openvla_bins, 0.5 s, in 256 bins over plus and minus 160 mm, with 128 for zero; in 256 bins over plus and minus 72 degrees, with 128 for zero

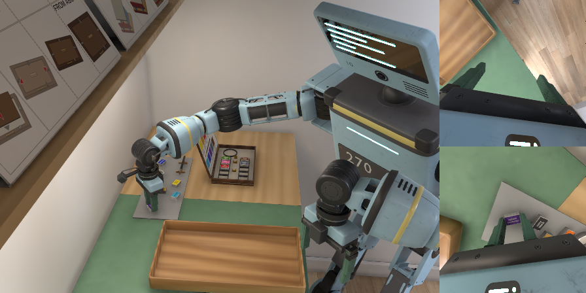R -228 194 1473, 0 85 53, -56 -44 70, 31. L 229 248 964, -1 86 51, 56 43 -71, 110. Base. Camera 949, 1 -86 -51

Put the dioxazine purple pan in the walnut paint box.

143 97 119 128 124 126 0 128 128 128 128 128 128 255 128 128 128
